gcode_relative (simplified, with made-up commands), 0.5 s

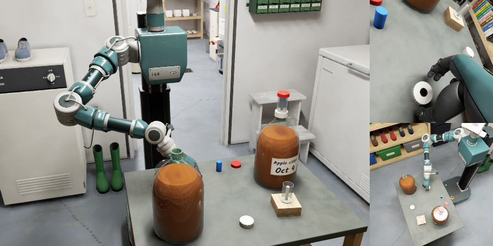R 462 23 39, 0 0 -100, 51 86 0, 60, tips 15 9 124, 23 83 125, 6 84 125, -10 40 66, -21 39 60. Base. Camera 1525 -220 792, -88 20 -43, 23 97 -1

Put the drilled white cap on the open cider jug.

G91 G1 X-2.0 Y1.8 Z-18.1 A-0.2 B-0.3 C-0.5 S43.5
M100 (thumb) 0.1 5.7 0.0
M100 (index) 0.0 -7.5 0.0
M100 (middle) 0.0 -7.3 0.1
